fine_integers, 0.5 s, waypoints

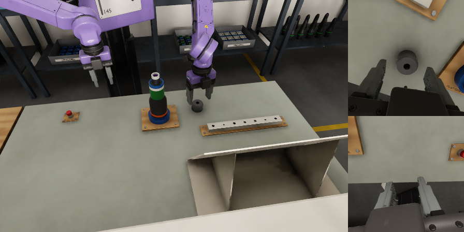R 411 -210 137, 0 0 -100, -25 -97 0, 42. L 612 85 61, 0 0 -100, -17 -98 0, 70. Base. Camera 1082 -317 601, -59 36 -72, 53 85 -2
41050,-20986,13715,31141,-4007,1,4197,61171,8456,6085,-31281,2730,-17,6998,0,0,0

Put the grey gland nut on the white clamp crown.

41046,-20975,13719,31139,-4006,1,4197,60980,8315,2122,-31281,2733,-21,6998,-2,0,3
